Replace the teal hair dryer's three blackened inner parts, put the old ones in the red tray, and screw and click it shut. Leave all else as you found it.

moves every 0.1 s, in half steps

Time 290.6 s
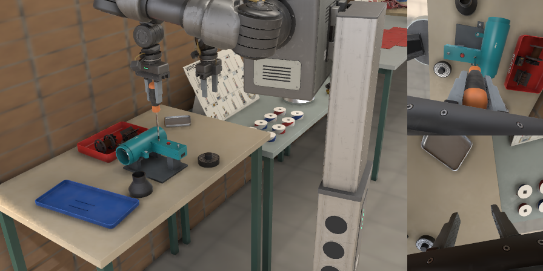C526 R498657672500600500560500580056e543559701 L453633598500600499432501573029e442540544

L499504502500622500500
L499504502500622500500
L499504502500624500500e510472507
L499504502500622500500
L501504502500624500500
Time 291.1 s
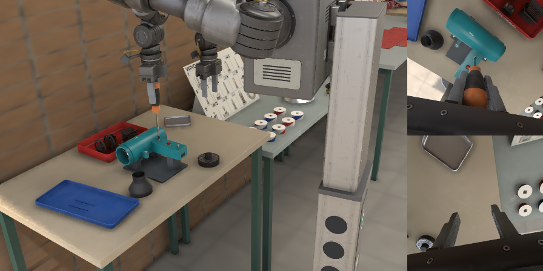C526 R498657672500600500560500580056e543558701 L453633599499600499536501593029e445533546

L502504501500624500500e514472508
L500504500501622498500
L500504500501622498500
L502504501500622500500
L502504501500622500500e507488504
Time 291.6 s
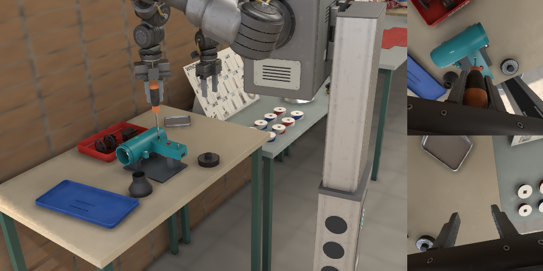C526 R498657672500600500560500580056e543559701 L454633599499600500600501508029e448526548

L502504501500624500500e498502499
L501504498501624498500
L501504498501622498500e497504497
L501504498500622500500
L501504498500622500500e499506502
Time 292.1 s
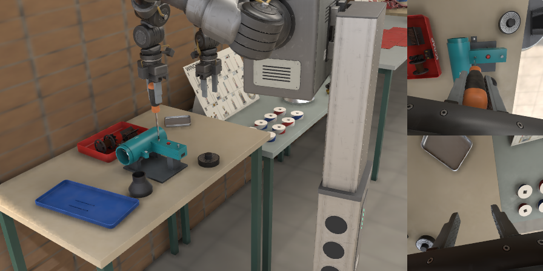C526 R498657672500600500560500580056e543559701 L454633599501600501551500414029e449525548

L501504498500624500500e498504499
L501504498500624500500
L499504498501614498500
L498504499500572500500
L500504500
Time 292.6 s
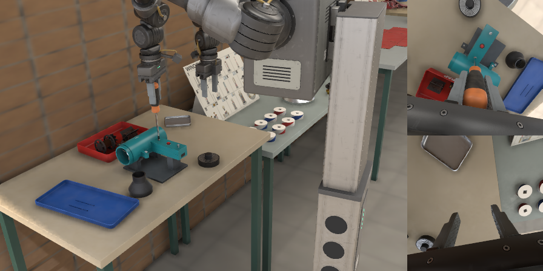C526 R498657672500600500560500580056e543559701 L454633598501600500466500406029e450523549

hold
L500504500500502500500
hold
L498504499500500500500
L500496500500484500500
L500490500500462500500
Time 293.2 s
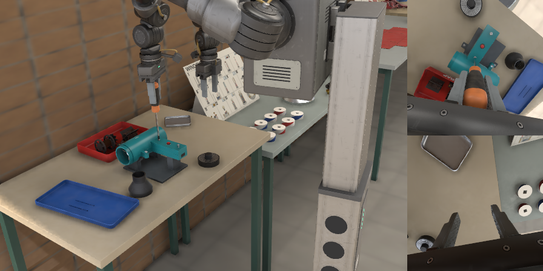C526 R498657672500600500560500580056e543559701 L454632599501600500474500403029e450523549

L500490500500428500500
L500496500500398500500
L500500500499384502500
L500500500499382502500
L499500502502380501500
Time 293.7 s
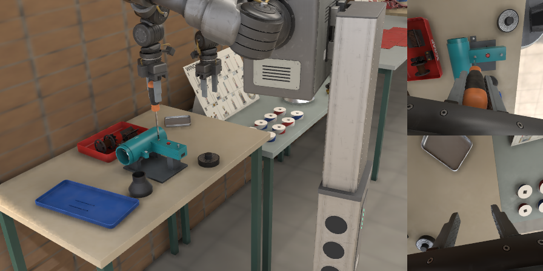C526 R498657672500600500560500580056e543559701 L454632599500600500556500417029e446528546

L499500502502380501500
L500500500500380500500e491522495
L500500500500380500500
L500500500499380502500
L498500499500380500500
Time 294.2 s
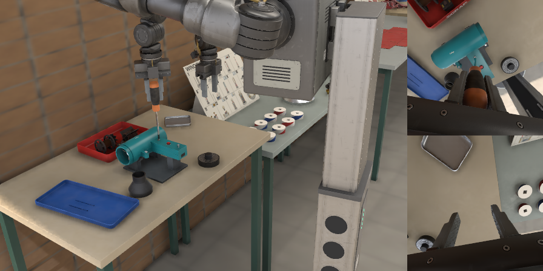C526 R498657672500600500560500580056e543559701 L454632599499600501599501515029e443535544

L498500499500380500500
L498500499500380500500e499508502
L499500498499382502500e501500502
L501498498499380502500e501498502
L501500498500380500500e501500502
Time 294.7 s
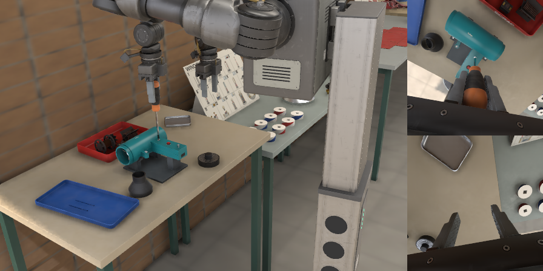C526 R498657672500600500560500580056e543559701 L453632599499600499519501598029e442538544

L501500498500380500500e501498502
L501500498500380500500e500500500
L501500498500382500500e500500500
L501500498500382500500e500502500
L501500498500386500500
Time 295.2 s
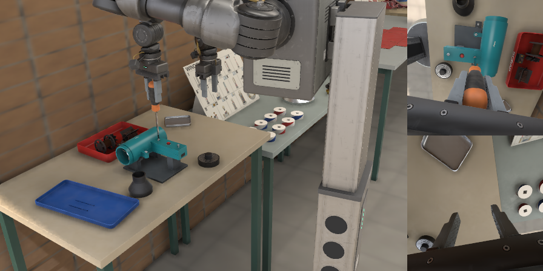C526 R498657672500600500560500580056e543559701 L453632598500600499421501561029e442538544

L502506499500412500500
L502510499500450500500
L500508500500504500500
L500506500500554500500
L500506500500592500500
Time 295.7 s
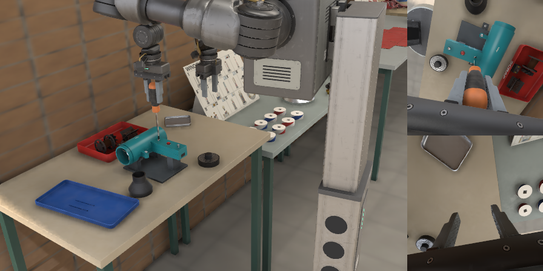C526 R498657672500600500560500580056e543559701 L453633598500600499418501557029e442541544

L499506502500614500500
L498506501500622500500
L499506502500624500500
L499504502500622500500e512472510
L499504502500624500500
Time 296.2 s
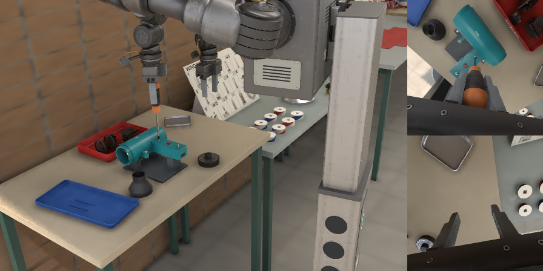C526 R498657672500600500560500580056e543559701 L453633599499600499503501600029e444535546

L499504502500624500500
L501504502500624500500
L502504501500624500500e514472508
L502504501500624500500
L500504500501624498500
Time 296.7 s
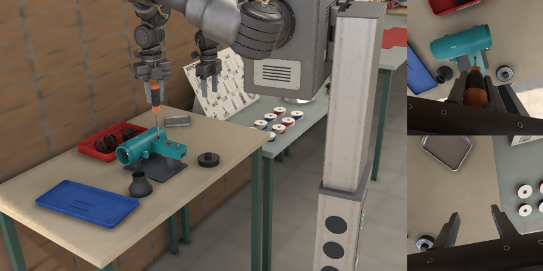C526 R498657672500600500560500580056e543559701 L454633599499600500595501530029e448528548

L500504500501622498500e507490504
L502504501500622500500e502498501
L502504499500622500500e500500500
L501504498501624498500e496506499
L501504498501622498500
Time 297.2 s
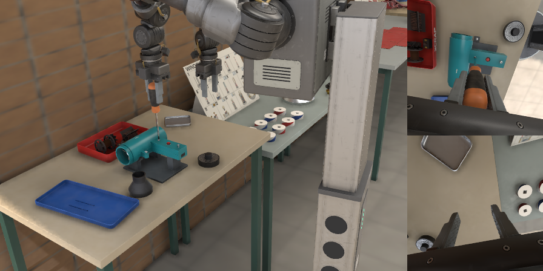C526 R498657672500600500560500580056e543559701 L454633599500600501568500427029e448526548

L501504498501622498500e501500502
L501504498500624500500e498506499
L501504498500624500500
L499504498500614500500
L500504500500572500500
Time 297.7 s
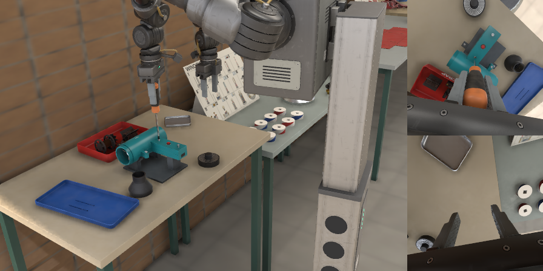C526 R498657672500600500560500580056e543559701 L454633598501600500476500403029e450524549

L500504500500528500500
hold
hold
L500496500500482500500
L500490500500460500500
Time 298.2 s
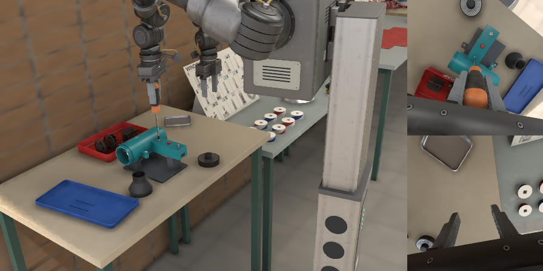C526 R498657672500600500560500580056e543559701 L454633599501600500474500403029e450523549

L500490500500428500500
L500496500500398500500
L500500500500382500500
L499500502500380500500
L499500502499382502500
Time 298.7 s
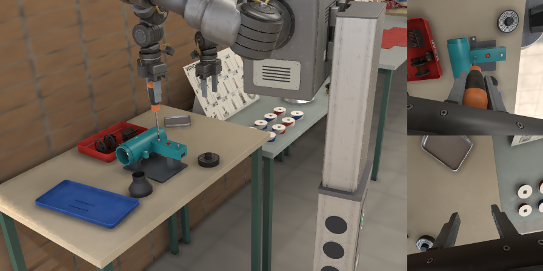C526 R498657672500600500560500580056e543559701 L454632599501600501565500424029e446529546

L499500502499380502500
L500500500499380502500e490520493
L500500500500380500500
L500498500502380501500
L500500500502380501500
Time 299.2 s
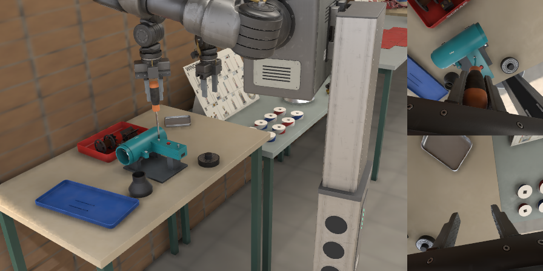C526 R498657672500600500560500580056e543559701 L454632599499600501597500526029e443536544

L498500499499382502500
L498500499500382500500e501506504
L500500500500382500500
L501500498500380500500e503494503
L501500496500380500500
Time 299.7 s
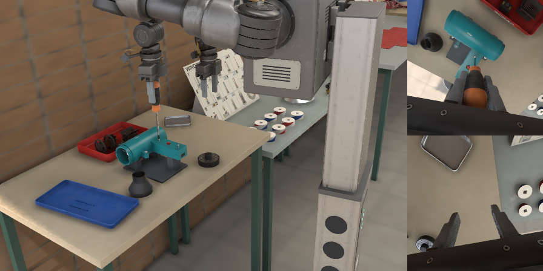C526 R498657672500600500560500580056e543559701 L453632599499600500520500598029e442539544

L499498498499380502500e503494503
L499500498500378500500e501498502
L501500498500380500500e503492503
L502500499500382500500
L502500499500386500500e500500500
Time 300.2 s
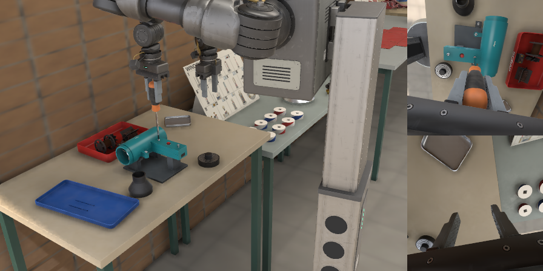C526 R498657672500600500560500580056e543559701 L453632599500600499428500569029e442539544

L501506498500412500500
L501510498500450500500e499506502
L501508498500506500500e501500502
L500504500500554500500e507486506
L499504502500592500500
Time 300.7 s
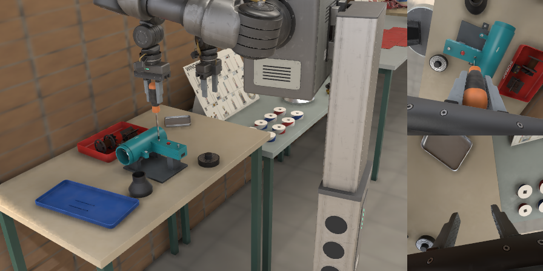C526 R498657672500600500560500580056e543559701 L453633598500600499418501557029e443538545

L499504502500614500500
L499504502500620500500
L499504502500622500500
L499504502500624500500
L499504502500624500500
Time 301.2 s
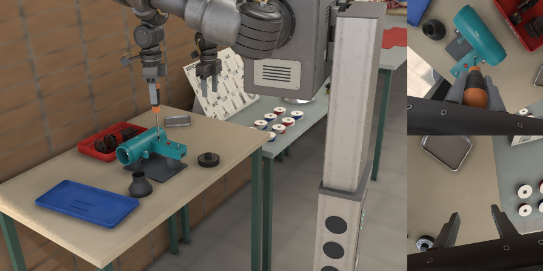C526 R498657672500600500560500580056e543559701 L453633599499600499514501599029e446532547

L499504502500624500500
L502504501500624500500
L502504501500622500500
L500504500501622498500e507488504
L500504500501624498500
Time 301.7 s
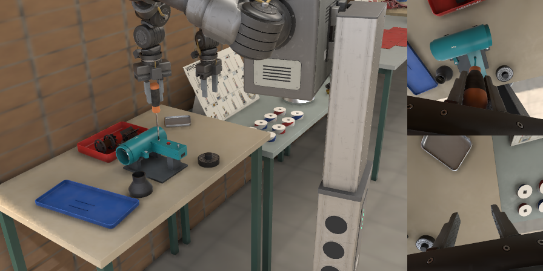C526 R498657672500600500560500580056e543559701 L453633599500600500595500531029e448526549

L502504501500624500500e500498500
L502504501500624500500e498504499
L501504498501622498500e497504497
L501504498501624498500e497504497
L501504498500624500500e498504499
